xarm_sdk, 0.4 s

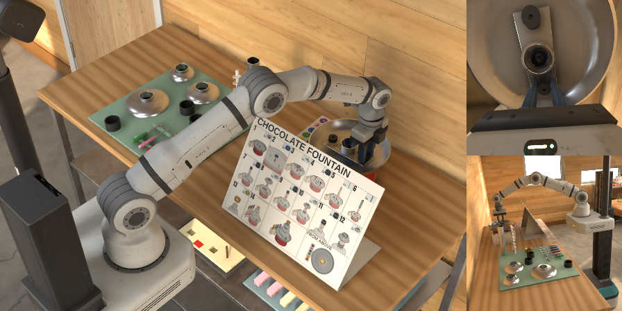R 739 -196 110, 0 0 -100, 100 -3 0, 26. Base. Camera -453 -906 1384, 50 53 -68, 71 -71 -3
arm.set_servo_cartesian([739.5, -196.2, 109.9, -179.9, 0.2, 88.1])
arm.set_gripper_position(199)
base.move(0.0, 0.0, 0.0)

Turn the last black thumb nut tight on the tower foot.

arm.set_servo_cartesian([738.8, -196.2, 110.4, -180.4, 0.0, 51.0])
arm.set_gripper_position(123)
